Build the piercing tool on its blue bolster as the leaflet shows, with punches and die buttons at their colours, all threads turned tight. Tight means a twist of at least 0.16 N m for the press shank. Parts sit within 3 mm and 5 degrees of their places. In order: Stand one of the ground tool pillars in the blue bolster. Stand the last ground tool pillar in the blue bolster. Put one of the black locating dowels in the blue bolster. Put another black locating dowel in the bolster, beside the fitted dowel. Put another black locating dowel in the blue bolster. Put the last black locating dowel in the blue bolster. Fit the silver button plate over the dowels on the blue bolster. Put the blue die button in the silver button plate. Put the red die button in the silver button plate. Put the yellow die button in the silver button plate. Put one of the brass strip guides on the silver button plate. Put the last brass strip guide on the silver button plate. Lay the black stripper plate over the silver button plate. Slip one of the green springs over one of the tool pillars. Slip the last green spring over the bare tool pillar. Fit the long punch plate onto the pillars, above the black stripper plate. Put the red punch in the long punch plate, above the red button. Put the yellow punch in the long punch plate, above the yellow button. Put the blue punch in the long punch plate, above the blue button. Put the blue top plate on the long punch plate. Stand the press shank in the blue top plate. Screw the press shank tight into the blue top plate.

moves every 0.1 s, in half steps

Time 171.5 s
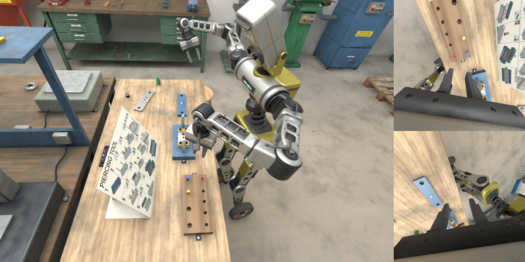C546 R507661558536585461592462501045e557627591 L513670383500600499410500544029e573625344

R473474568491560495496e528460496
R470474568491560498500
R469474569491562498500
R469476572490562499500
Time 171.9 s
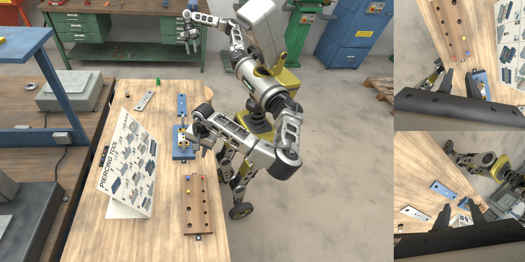C546 R500655573516581444583458463041e562621590 L513670383500600499410500544029e573625344

R469474572490560499497
R468474574490560502500
R466474572492562503500
R468474574492562503500
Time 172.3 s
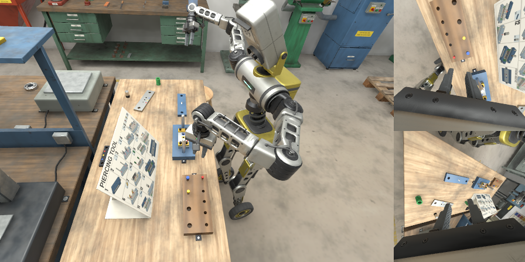C546 R493650588488576437559454434038e563620590 L513670383500600499410500544029e573625344

R469476572492556503497
R472478566492550506500
R477484552495542506500
R485488537497530503500
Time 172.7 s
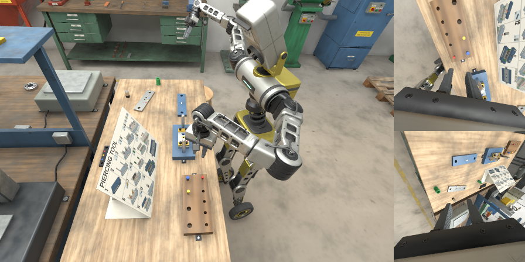C546 R488645602463572441532451419035e564619590 L513670383500600499410500544029e573625344

R491492522499516501500
hold
R499500501
hold
hold
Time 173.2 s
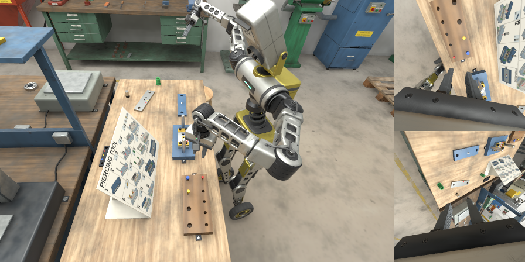C546 R487644605458571444527451417035e563619590 L513670383500600499410500544029e573625344

B500500503
B501500510
B502500520
B503500532
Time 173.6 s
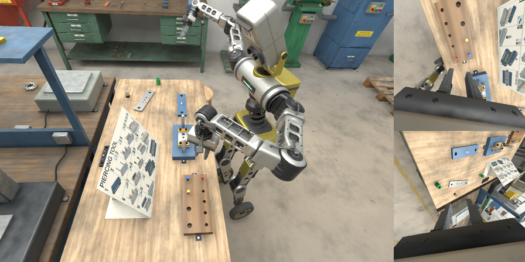C546 R481644601460571442530451418035e560619589 L516670379500600499408500540029e576625343

R497500497 L500500497 B504500542
B504500552
L501500499 B505500560
B506501567
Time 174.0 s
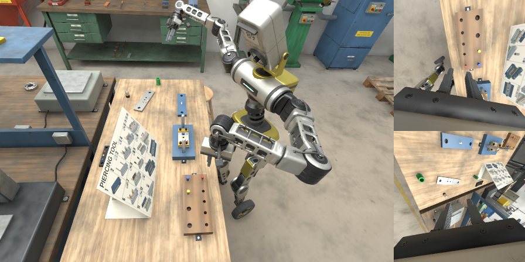C546 R459644580470571437543451424035e541619582 L530670367500600499403500525029e593625341

R499500499 B507501572
B507501577
L501500499 B506500580
B506500581
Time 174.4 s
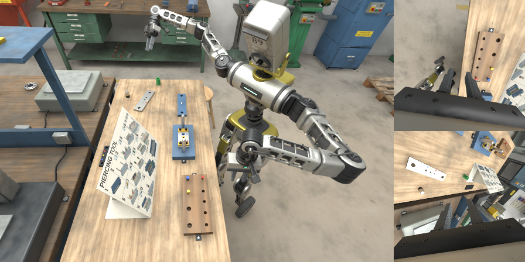C546 R435644544486571431559451436035e514619566 L552670354500600500400500502029e619625343

B507500581
B507501579
R500500497 B507501575
B506500570
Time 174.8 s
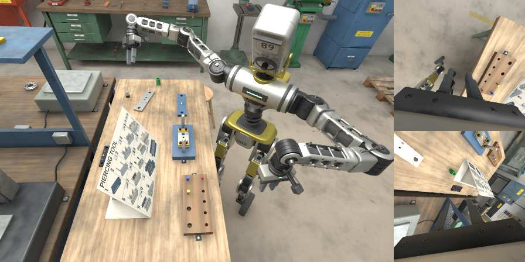C546 R419644504502571430572451451035e491619543 L577670346500600500402500479029e646625351

R501498501 B506500565
L499500501 B505500557
R500500503 B504500548
B503500539
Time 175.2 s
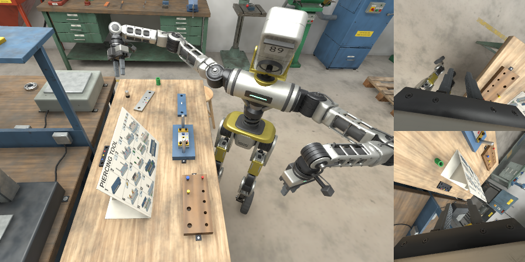C546 R414644475513571431579451464035e478619524 L595670344500600500407500464029e663625361

L499500501 B502500529
R500500503 L497500500 B502500517
R499500504 L497500500 B501500508
B505500509
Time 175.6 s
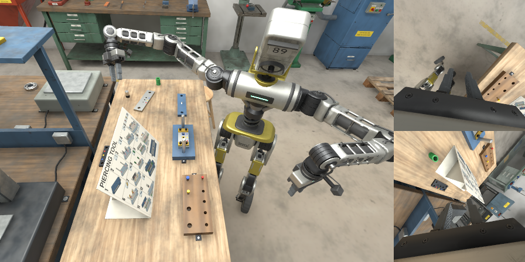C546 R413644467516571432581451467035e474619517 L600670344500600500409500459029e668625365

B511501521
R500500494 B519501537
R501500490 B526501551
L503502497 B532501562
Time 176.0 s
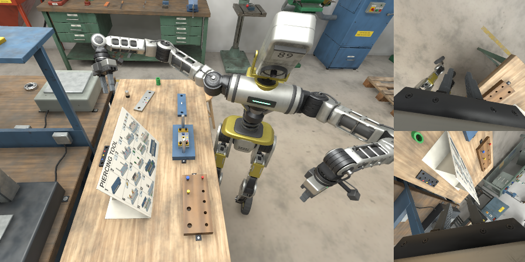C546 R411644438524571434584451477035e467619499 L611670338501600500414500449029e675625366

R500500497 B536502569
B537503573
R503500497 B538503574
L501500501 B536503572
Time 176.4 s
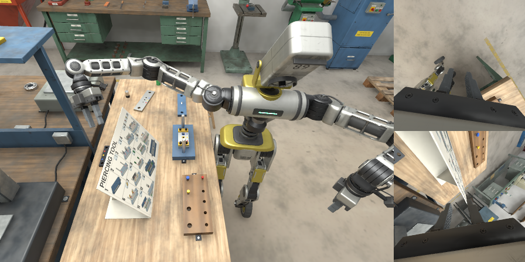C546 R416644385538571441587451496035e458619457 L634671331500600500427500431029e689625372

B534502567
B529502558
B523501546
R499498504 L499498501 B516501533
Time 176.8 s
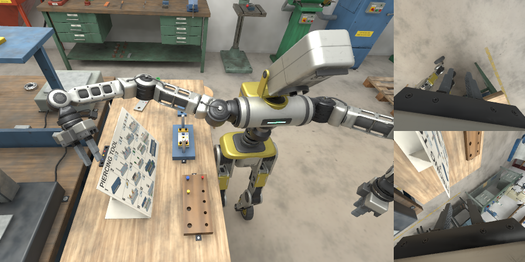C546 R428644347547572448586451510035e457619423 L651671329500600500439500421029e700625379

R497498506 B509500518
R496500504 L497498500 B498500504
R496500504 B483500492
L497498503 B467500485
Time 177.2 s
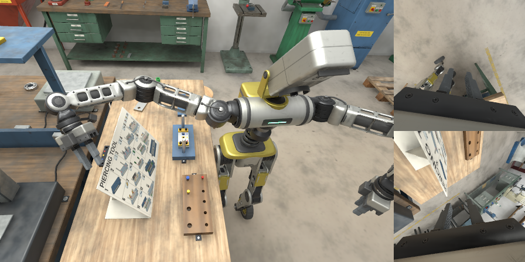C546 R427644350547572448586451510035e457619420 L650671331500600500439501420029e701625382

B455500481
B449501479
R500500503 B450501479
R501500501500502500500 B459501482
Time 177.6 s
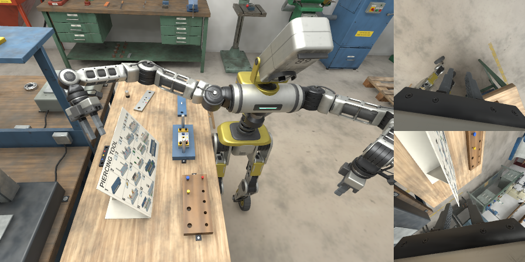C546 R420644381543571445587451505035e455619448 L642670349501600500435500424029e695625395

R503500497 B474500489
R501500493500500500500
hold
hold
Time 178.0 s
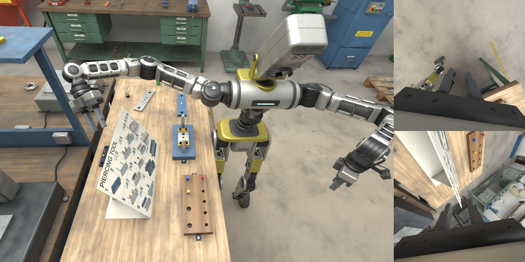C546 R419644387543571444587451503035e454619458 L640671352501600500434500425029e694625400

hold
hold
hold
hold
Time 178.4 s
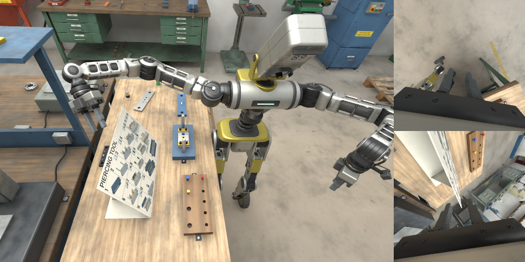C546 R419644387543571444587451503035e454619457 L640670352501600500434500425029e694625399

R501514496
R503530494
R507550490500498500500
R511562488
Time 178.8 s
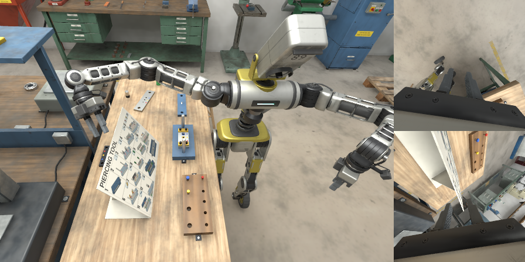C546 R420652385543571444587451504035e454621458 L640670352501600500434500425029e694625399

R517562491
R521554498
R526550502
R526546502
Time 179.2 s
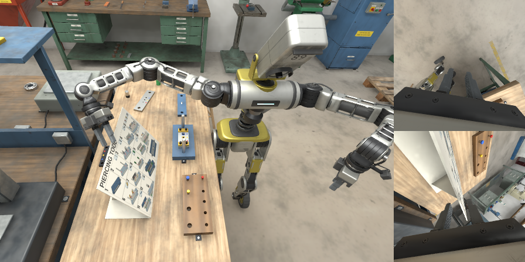C546 R425663385543571444587451504035e455623462 L640670352501600500434500425029e694625399

R523540502
R518532501
R510518501
hold
